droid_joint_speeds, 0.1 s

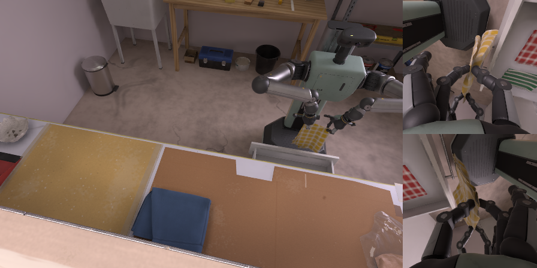R joints 106 40 -97 139 -65 22 15, 294 -73 723, -26 24 -94, -96 0 27, 0, tips 0 1 143, 23 77 145, 0 19 146, -23 87 141. L joints 111 36 -104 139 -58 21 19, 288 55 723, -26 -24 -94, 96 0 -26, 0, tips 0 12 143, 23 -77 145, 0 -5 147, -23 -86 142. Torso joints 458. Base. Camera 1456 -526 1979, -59 -13 -79, -22 98 1

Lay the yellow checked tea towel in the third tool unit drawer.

[-0.04, -0.02, -0.07, -0.17, -0.04, -0.08, -0.21, 1.00, 0.000, 0.000, 0.000, 0.000, 0.000, 0.000, 0.000, 0.000, 0.000, 0.000, 0.000, 0.000, -0.05, -0.02, -0.06, -0.17, -0.04, -0.06, -0.20, 1.00, 0.000, 0.000, 0.000, 0.000, 0.000, 0.000, 0.000, 0.000, 0.000, 0.000, 0.000, 0.000, 0.000, 0.000, 0.000, 0.00]
